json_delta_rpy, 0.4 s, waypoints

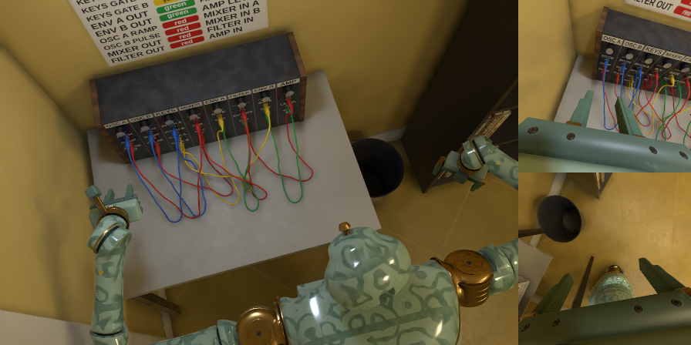R 415 -434 802, 0 -1 -100, -66 -75 1, 110. L 507 501 1108, 76 0 -65, 0 -100 0, 37. Base. Camera 34 194 2227, 36 -3 -93, -23 -97 -6

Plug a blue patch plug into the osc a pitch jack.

{"done": true}
